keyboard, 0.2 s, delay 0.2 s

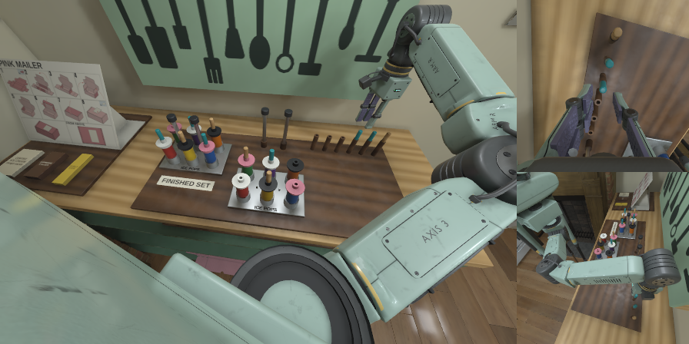R 365 347 494, 0 100 -1, 9 -1 -100, 30. Base. Head 26 52. Camera 514, 0 79 62, 100 0 0

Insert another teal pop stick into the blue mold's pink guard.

> f24
